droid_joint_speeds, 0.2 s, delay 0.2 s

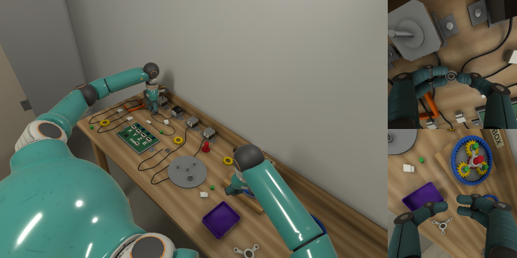R joints 105 91 -56 131 90 -88 101, 464 -251 143, 33 -1 -94, 79 -55 28, 14, tips 0 -16 129, 12 15 130, -12 15 130. L joints 82 64 -37 70 -107 100 -95, 611 378 5, 0 -1 -100, -42 -91 1, 14, tips 0 15 128, 12 -15 130, -12 -16 130. Torso joints 365. Base. Camera 11 -365 782, 58 45 -68, 67 -73 9

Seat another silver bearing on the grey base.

[0.00, -0.01, -0.01, -0.02, -0.01, 0.00, -0.01, 0.89, 0.000, 0.000, 0.000, 0.000, 0.000, 0.000, 0.000, 0.000, 0.000, -0.32, 0.28, 0.21, 1.15, -0.14, -0.24, 0.74, 1.00, 0.000, 0.000, 0.000, 0.000, 0.000, 0.000, 0.000, 0.000, 0.000, 0.000, 0.000, 0.000, 0.00]
